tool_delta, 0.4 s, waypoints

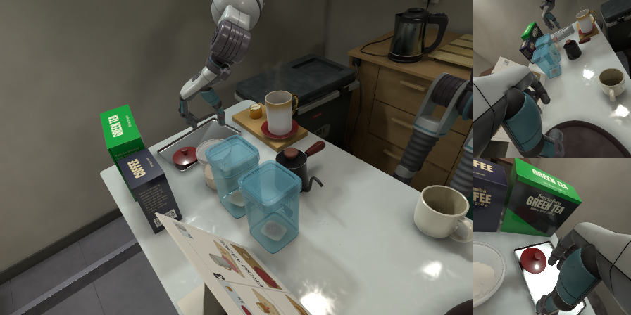R -167 488 761, 1 100 2, -99 1 15, 65, tips 21 3 154, 30 89 155, 6 89 154. L 356 353 185, 1 100 -1, 83 -1 -56, 35, tips 23 -20 140, 23 -96 141, 8 -54 93. Base. Camera 618, -9 65 76, 99 14 0

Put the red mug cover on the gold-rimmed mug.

R528574528499501491488t500514499i500501500m500501500 L500500500500500500500 B500500500
